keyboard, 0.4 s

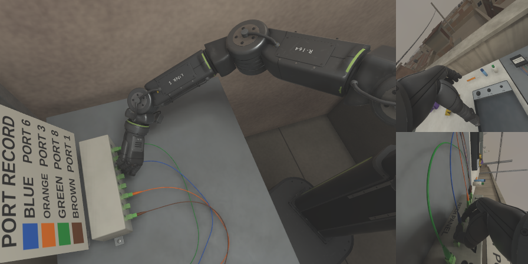R -184 696 223, -62 74 -27, 34 -6 -94, 2, tips 16 28 91, 15 49 92, 5 37 53, -9 36 47, -18 34 43. L 199 269 -274, 0 100 0, 79 0 62, 81, tips 13 10 103, 18 -89 104, 3 -90 105, -11 -90 102, -24 -88 86. Base. Camera 744, 3 90 44, 100 -4 0

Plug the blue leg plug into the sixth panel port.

R> d9 r18 w3 z20 thumb -2 -14 1 index -2 15 0 middle 0 0 5 ring 0 -2 4 little 0 -2 4
